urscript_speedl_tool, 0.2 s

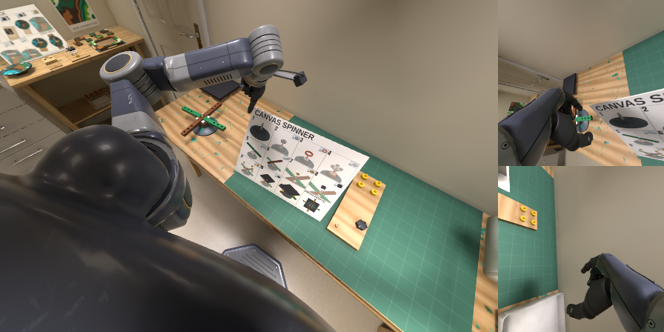R 754 341 84, 40 92 5, -13 0 99, 47, tips 15 5 124, 14 89 125, 6 44 74, -10 40 66, -21 39 59. L 8 368 491, -27 96 1, -13 -3 -99, 30, tips 15 -16 124, 15 -78 126, 6 -43 74, -10 -40 66, -22 -39 59. Base. Head 34 57. Camera 674, 0 84 54, 100 0 0

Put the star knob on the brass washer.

speedl(in_tool([0.000, 0.000, 0.000, 0.00, 0.00, 0.00]), a=5) # right
rq_move(131) # right
set_thumb([0.000, 0.000, 0.000]) # right
set_index([0.000, 0.000, 0.000]) # right
set_middle([0.000, 0.000, 0.000]) # right
set_ring([0.000, 0.000, 0.000]) # right
set_little([0.000, 0.000, 0.000]) # right
speedl(in_tool([0.203, 0.128, -0.037, 0.05, 0.11, 0.19]), a=5) # left
rq_move(175) # left
set_thumb([0.000, 0.000, 0.000]) # left
set_index([0.000, 0.000, 0.000]) # left
set_middle([0.000, 0.000, 0.000]) # left
set_ring([0.000, 0.000, 0.000]) # left
set_little([0.000, 0.000, 0.000]) # left
set_base([0.000, 0.000, 0.00])
set_head([0.00, 0.00])
